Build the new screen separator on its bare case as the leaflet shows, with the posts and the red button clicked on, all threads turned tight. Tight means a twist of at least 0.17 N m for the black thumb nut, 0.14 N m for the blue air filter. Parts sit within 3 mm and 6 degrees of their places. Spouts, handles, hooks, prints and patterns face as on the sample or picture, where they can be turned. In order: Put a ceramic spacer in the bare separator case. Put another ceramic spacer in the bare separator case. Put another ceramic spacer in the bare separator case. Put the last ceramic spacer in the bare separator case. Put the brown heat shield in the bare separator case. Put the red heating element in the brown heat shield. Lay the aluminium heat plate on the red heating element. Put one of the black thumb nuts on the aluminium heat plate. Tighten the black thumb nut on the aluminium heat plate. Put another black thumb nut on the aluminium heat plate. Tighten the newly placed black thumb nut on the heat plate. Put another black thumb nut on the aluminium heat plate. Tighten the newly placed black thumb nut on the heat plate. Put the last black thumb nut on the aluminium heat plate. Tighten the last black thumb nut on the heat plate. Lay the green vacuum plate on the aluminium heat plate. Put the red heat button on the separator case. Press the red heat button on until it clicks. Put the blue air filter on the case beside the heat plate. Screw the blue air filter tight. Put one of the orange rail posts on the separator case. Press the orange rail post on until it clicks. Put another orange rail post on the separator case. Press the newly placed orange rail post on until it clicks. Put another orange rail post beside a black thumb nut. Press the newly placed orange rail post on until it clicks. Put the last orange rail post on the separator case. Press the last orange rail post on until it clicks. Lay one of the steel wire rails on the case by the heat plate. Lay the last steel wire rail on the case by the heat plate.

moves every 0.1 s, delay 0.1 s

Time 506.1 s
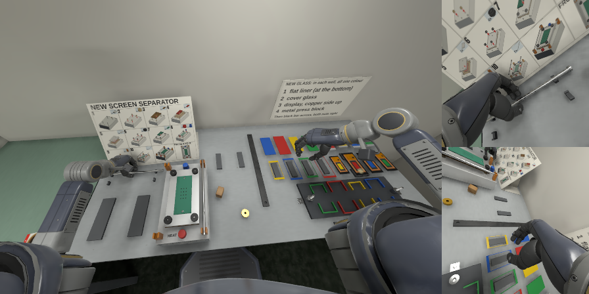C551 R581615328500600500417500556028t515525624i524568625m506568625r490541566l478539559e626576243 L399653331500600500509500400016t515470624i524439626m506439625r490460566l479461560e397616228 E494552

Lt500496500i500506500m500505500
Li500506500m500505500
Lt499496500i500501499m500501499
Lt499496500m500500499
Lt499500500i499503499m500502499
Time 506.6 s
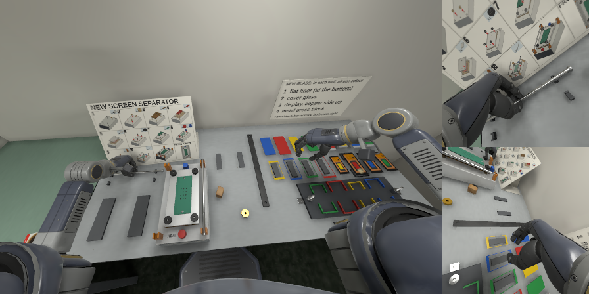C551 R581615328500600500417500556028t515525624i524568625m506568625r490541566l478539559e626576243 L399653331500600500509500400006t516466624i524445627m506444626r490460566l479461560e397616228 E494552

L500496498t501496498i499508498m500505498r500500499l500500499
L501491498500501500500t501491497i498511497m499508497r500500497l500500498
L505482496500504500500t501487495i498511496m499509496l501500497
L509474493500507500500t501488496r500500497e488488500
L512468490500511500500t501495499i499504499m500502500r500500497l501499497
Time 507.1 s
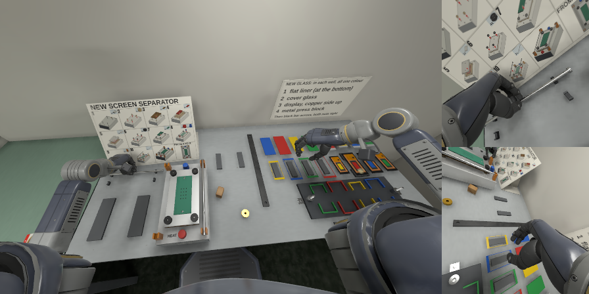C551 R581615328500600500417500556028t515525624i524568625m506568625r490541566l478539559e626576243 L400649330500600500506500400000t515459622i523451624m506450623r490460564l479461558e396615228 E494552

L516466488500515500500t501495499m500502500r500500497
L519471486500517500500t500501502i500499501m500499502r500500504l500500504
L520478485500518499500t500500502
L520484485500519499500t500499501
L520488486500518500500l500500501
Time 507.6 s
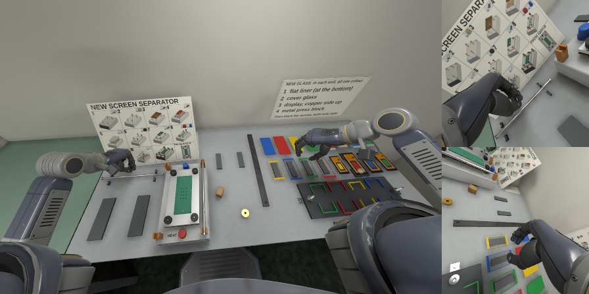C551 R581615328500600500417500556028t515525624i524568625m506568625r490541566l478539559e626576243 L409634324500600500479500402000t515460624i524449626m506449625r490460565l479461559e390608226 E494552

L520490486500518500500t500494498i499504499m500503499r500500499l500500499
L519492486499518500500t501489496i498506497m500506497r500500497l500500497e494492500
L519492486499518499500t501490496l501500497e493492501
L519493486500518499500t500497499i499501499m500501499r500500497l501499497
L519493486500518500500r500500497l501499497
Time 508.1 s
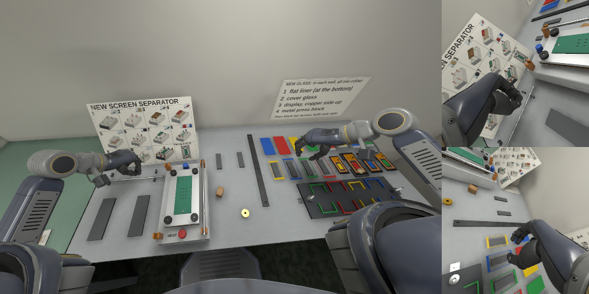C551 R581615328500600500417500556028t515525624i524568625m506568625r490541566l478539559e625576243 L420628316499600500446500416000t515458624i523450625m507451625r490460563l479461557e387604226 E494552

L520493485500518500500
L520494486500517500500r500499498l500499499
L519495486500517500500
L519496485499518499500r500499500
L519496485499518499500e496494508
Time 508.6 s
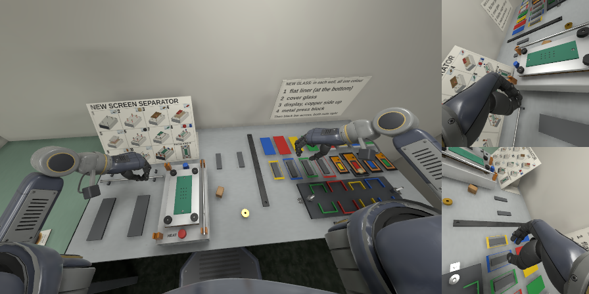C551 R581615328500600500417500556028t515525624i524568625m506568625r490541566l478539559e626576243 L431625309499600500421499438000t515458624i523449625m506450625r490459560l479459554e386603228 E494552

L519496486500518500500
L520496486500518500500l500501500
L520496485500518500500
L520496485500518500500
L518498486500516499500
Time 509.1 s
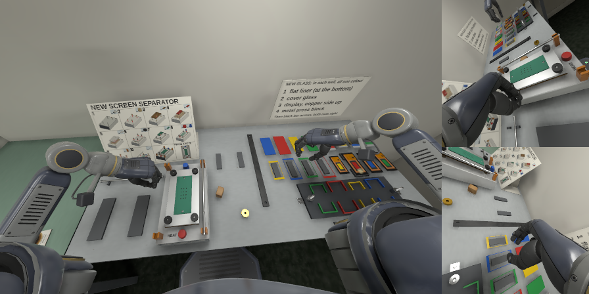C551 R581615328500600500417500556028t515525624i524568625m506568625r490541566l478539559e625576243 L442623301499600500405499469000t515458624i523449625m506450625r490459560l479460555e384601233 E494552

L515500488500514499500
L511503491500511500500
L508505494500507500500
L504506497
L501504499500501500500
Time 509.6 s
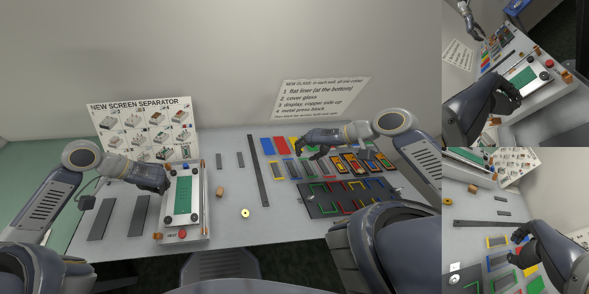C551 R581615328500600500417500556028t515525624i524568625m506568625r490541566l478539559e625576243 L449624296500600500400500492000t515458624i523449625m506450625r490459560l478460555e384601238 E494552

L499502499
hold
hold
hold
L499498500500499500500t500499500i500501500m500500499l500500501
L497496501500498500500t500507501i501493501m500492501r500500502l500500502e497496500
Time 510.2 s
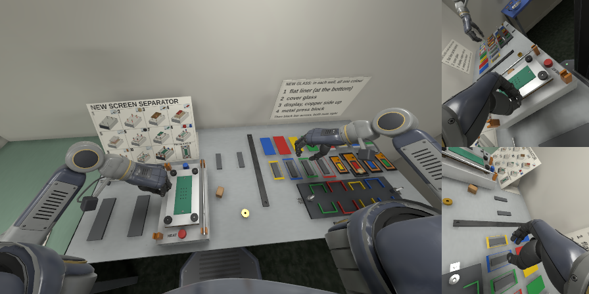C551 R581615328500600500417500556028t515525624i524568625m506568625r490541566l478539559e625576243 L450625296500600500400500493000t515458624i523449625m506450625r490459560l478460555e385602238 E494552

L493496503500494500500t500515501i502482502m501483501r500501505l501501504e497496496
L489497505500490500500t500517501i500482500m500482501l501501504e499499491
L484500507500486500500t500512500e501502487
L481504510500483500500r500500501e502504483
L479507511500481500500e504505483
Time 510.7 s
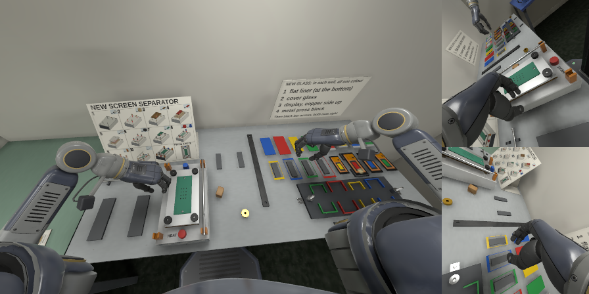C551 R581615328500600500417500556028t515525624i524568625m506568625r490541566l478539559e625576243 L445624299499600500402499478028t515474625i524431626m507431626r490460565l479461559e384601234 E494552

L479508511500481500500e505506483
L480509510500482500500e506506485
L480509510501482500500e506506486
L479509511501481500500
L479508511500481500500
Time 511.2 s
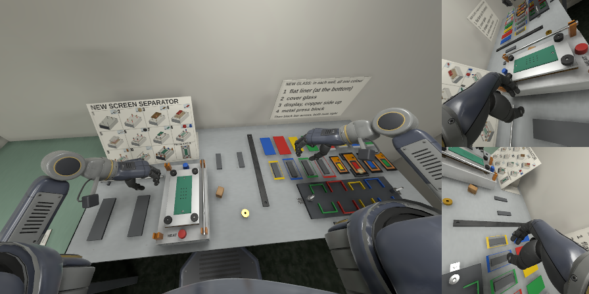C551 R581615328500600500417500556028t515525624i524568625m506568625r490541566l478539559e625576243 L434629305500600500416500446031t515476625i524430626m506430626r490460566l479461559e387604226 E494552

L479508511500481500500
L480508511500482501500
L484507508500485501500
L488505506501489500500
L489504505501490500500
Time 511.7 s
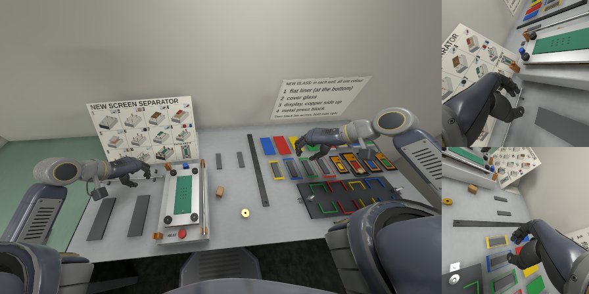C551 R581614328500600500417500556028t515525624i524568625m506568625r490541566l478539559e626576243 L424633311500600499437499422031t515476625i524430626m506430626r490460566l479461559e390607222 E494552

L488505505500490500500
L485506507500487500500
L481508510500483500500
L480508511500481501500e503503500
L479508511500481501500
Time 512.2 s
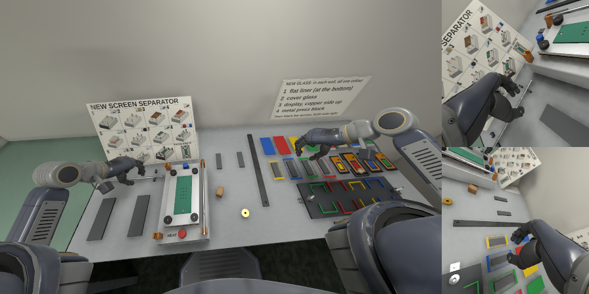C551 R581614328500600500417500556028t515525624i524568625m506568625r490541566l478539559e626576243 L416636315500600500457500410031t515476625i524430626m506430626r490460566l479461559e393610221 E494552

L479508511501482500500
L480509511501482500500
L481510510500482501500
L483511509500484501500
L487511506501488500500
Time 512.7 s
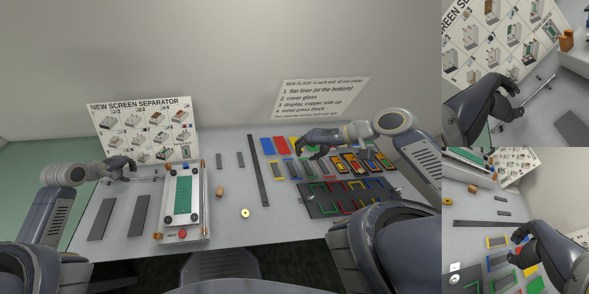C551 R581615328500600500417500556028t515525624i524568625m506568625r490541566l478539559e626576243 L404642322500600499494499400031t515476625i524430626m506430626r490460566l479461559e395613222 E494552

L492510503501493500500
L496508501500497500500
L498505500
hold
L500500499
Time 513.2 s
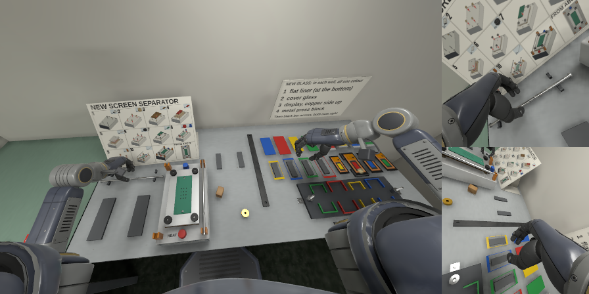C551 R581615328500600500417500556028t515525624i524568625m506568625r490541566l478539559e626576243 L400647324500600500507500400031t515476625i524430626m506430626r490460566l479461559e398616223 E494552

hold
hold
L500503498501499501500t500497499i500502499m500502499
L500507497502498501500t501484496i499508498m500508497r500500499l500500499
L500510497503498500500t500496500i500504500m500504500r500500501l500499500
L501512497504499500500t500499501i500503501m500503501e511507490
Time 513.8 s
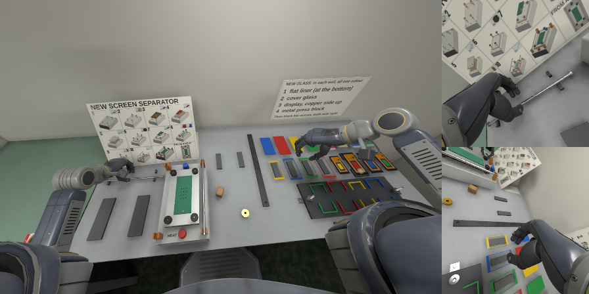C551 R581615328500600500417500556028t515525624i524568625m506568625r490541566l478539559e626576243 L400649324499600502508502400018t516468623i523435624m506435624r490460565l479461559e400617222 E494552

L500512498t501490497i500505499m499505499r499500500
L500510499t504468486i498516494m499516493r500500497l500500497
L500507499t499503501i500499500m500499500r499500500l500501500
L500504499t498516505r500500501
L499504499t498520506i501492503m501492504l500500502
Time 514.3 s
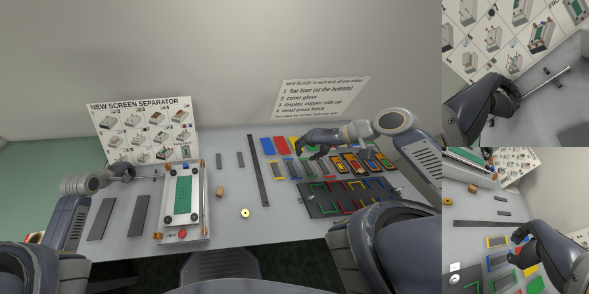C551 R580614328500600500417500556028t515525624i524568625m506568625r490541566l478539559e625576243 L400654324499600505509505401004t516459621i523440624m506440623r490460565l479461558e404619219 E494552

L499502499t499511502
Lt499512502i500499500m500499500
Lt499512502i500501499m500501499
Lt499503502i500506499m500506499
Lt499500501i500504500m500505500
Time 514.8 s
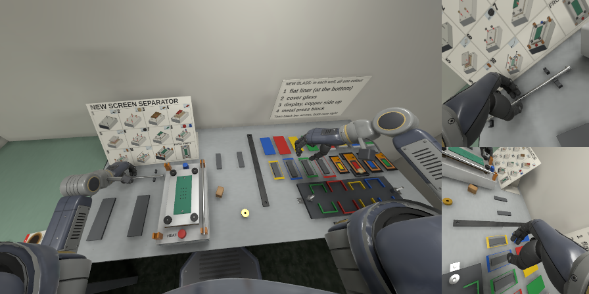C551 R580615328500600500417500556028t515525624i524568625m506568625r490541566l478539559e625576243 L400654324499600505509505401016t515467623i523436625m507436625r490460566l478461560e404620219 E494552

Lt500499501i500503500m500504500
Lt500498500i500504500m500505500
Lt500498501m499500500
Li500504500m500499500
Lt500497500i500504500
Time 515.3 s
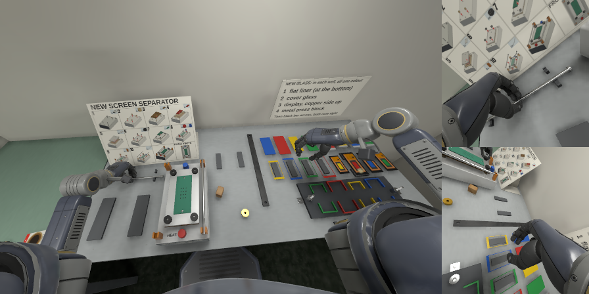C551 R580615328500600500417500556028t515525624i524568625m506568625r490541566l478539559e625576243 L400654324499600505509505401007t516464624i524442625m506441625r490460566l478461560e404620219 E494552

Lt499496500i500504500
Lt500497499i500501500m500501500
Lt500492498i499502499m499504499r500500498l501500499
Lt501487495i499505497m499506497r500500497l501500497
Lt501485494i499506497m500506497
Lt501486495i499507497r500500497l501500497
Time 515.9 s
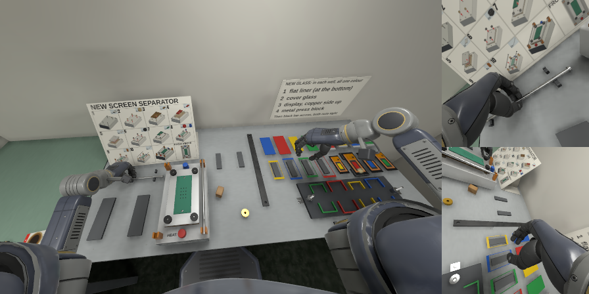C551 R580615328500600500417500556028t515525624i524568625m506568625r490541566l478539559e625576243 L400654324499600504509504401004t515462624i524444625m506443624r490460564l479461558e403619219 E494552

Lm500504499r500500497
Li498507498l501500498
Lr500500497l500500498
Ll500500498
hold
L499501500r500499498l500499498
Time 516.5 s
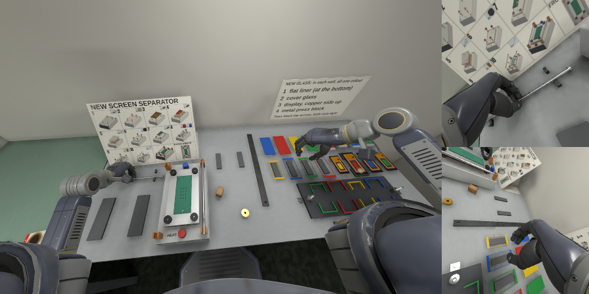C551 R580615328500600500417500556028t515525624i524568625m506568625r490541566l478539559e625576243 L400654324499600505509505401003t515462624i523444625m506444624r490460559l479461554e404620219 E494552

L499499500
L499495500
L500492499r500499499l500499499
L500491498t501492498
L500490499t500498499i500502499m500499500r499498499
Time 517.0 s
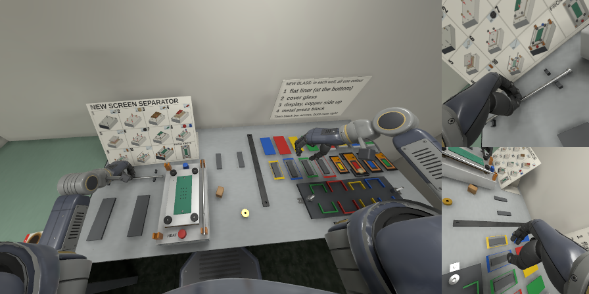C551 R581614328500600500417500556028t515525624i524568625m506568625r490541566l478539559e626576243 L400652323499600504509504400000t515455622i523447624m506446623r490459557l478459552e403619219 E494552

L500491500t501497499m500501500r499499500l500500501
L500493499t500502502i501502501m500501502r500501509l501502508
L500496499
Lt500501502i500504501m500503501r500501507
Lt500498499i499502499m500502499
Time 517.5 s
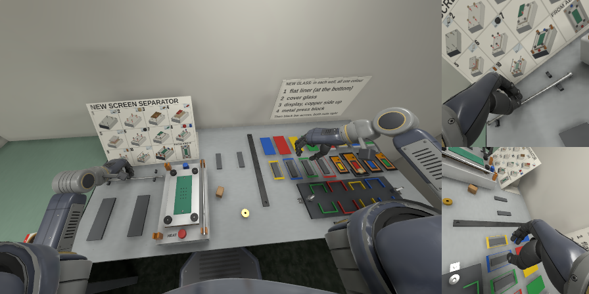C551 R581614328500600500417500556028t515525624i524568625m506568625r490541566l478539559e626576243 L400648324499600505509505401000t515458624i524447626m506447625r490459565l479461559e402618220 E494552

Lt501491497i498505498m500505498r500500498l500500499
Lt501488495i498506497m500505497r500500497l500500497
Lt500496499i500503499m500502499r500500497l501500497
Lr500500498l501500498
Lt500501500i500497501m499503498r500500498
Lt499516503i501482504m499510488r500500499
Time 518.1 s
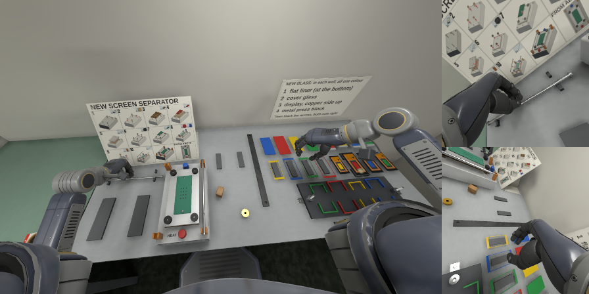C551 R581614328500600500417500556028t515525624i524568625m506568625r490541566l478539559e626576243 L400648324499600504509505401000t515457624i524449625m506448625r490460563l479461556e402618220 E494552

Lt499529503i498464503m499513470r500500501l500500501
Lt499544501i492455498m501508461r500500502l500500502
Lt501536498i492467495m501498466r500500502l500500503
Lt501525497i493481495m500496482r500500502l500500502
Lt501514497r500500502l500500502
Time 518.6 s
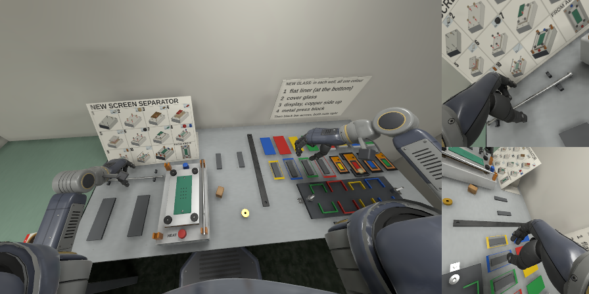C551 R581614328500600500417500556028t515525624i524568625m506568625r490541566l478539559e626576243 L400648324499600504509505401053t514499626i518402626m506460583r490460564l479461558e402618220 E494552

Lt500507498m500498497
Lm500499498
Lt500498501i500502501
L500503499498500500500t500489501i500511501
L499506499496501499500t500489501i500511501
